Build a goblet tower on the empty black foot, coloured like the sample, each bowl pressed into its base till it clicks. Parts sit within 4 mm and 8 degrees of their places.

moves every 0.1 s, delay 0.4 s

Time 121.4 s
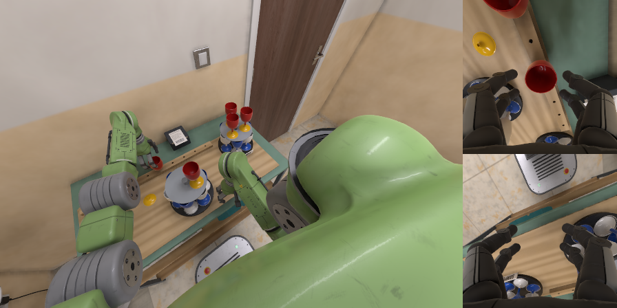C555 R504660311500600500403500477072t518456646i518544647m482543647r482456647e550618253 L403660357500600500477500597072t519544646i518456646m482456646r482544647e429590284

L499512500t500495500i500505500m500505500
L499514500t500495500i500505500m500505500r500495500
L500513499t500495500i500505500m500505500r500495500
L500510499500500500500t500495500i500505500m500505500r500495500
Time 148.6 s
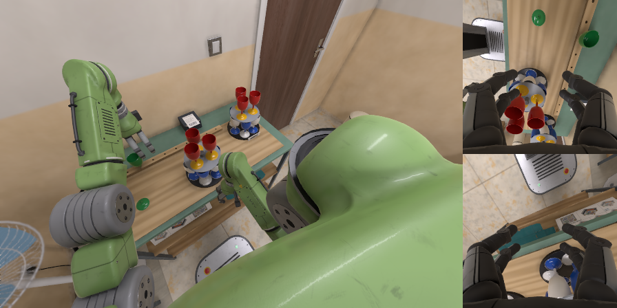C555 R503661311500600500403499477072t518456646i518544647m482543647r482456647e550619253 L420610339500600500434500575072t518544646i518456646m482456646r482544646e439574269

L501500500
hold
hold
hold
hold
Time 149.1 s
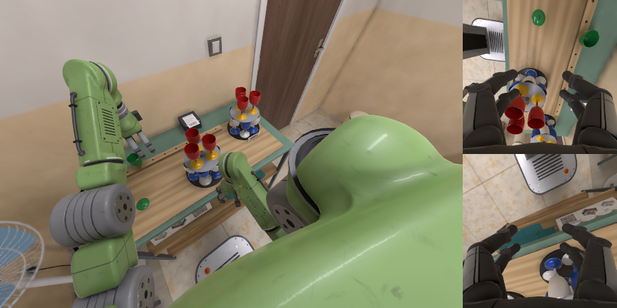C555 R503661311500600500403500477072t518456646i518544647m482543647r482456647e550619253 L420610339500600500434500575072t518544646i518456646m482456646r482544646e439574269

hold
hold
hold
hold
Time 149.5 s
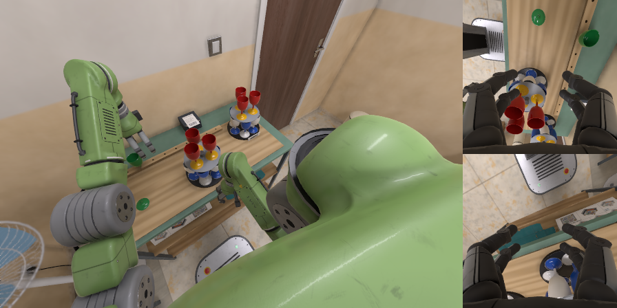C555 R503661311500600500403500477072t518456646i518544647m482543647r482456647e550619253 L420610339500600500434500575072t518544646i518456646m482456646r482544646e439574269

hold
hold
hold
hold
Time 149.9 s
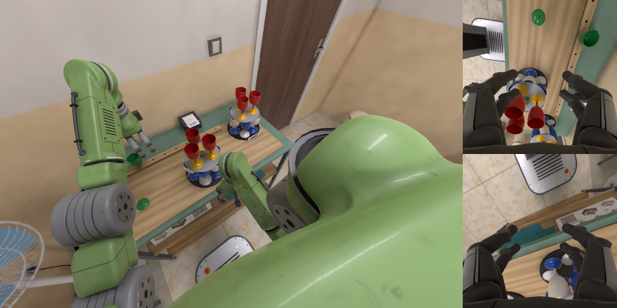C555 R503661311500600500403500477072t518456646i518544647m482543647r482456647e550619253 L420610339500600500434500575072t518544646i518456646m482456646r482544646e439574270

done
